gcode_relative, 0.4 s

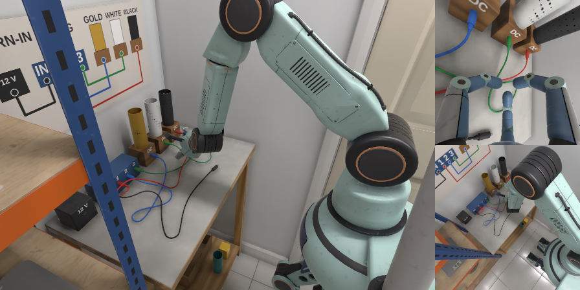R 525 -134 74, 61 -52 -60, -33 -85 40, 21, tips 0 -18 133, 16 9 133, -16 9 133. Base. Camera 92 530 627, 35 -74 -57, -91 -42 0

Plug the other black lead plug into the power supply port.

G91 G1 X-50.2 Y18.0 Z-5.8 A0.9 B0.8 C-16.5 S20.3
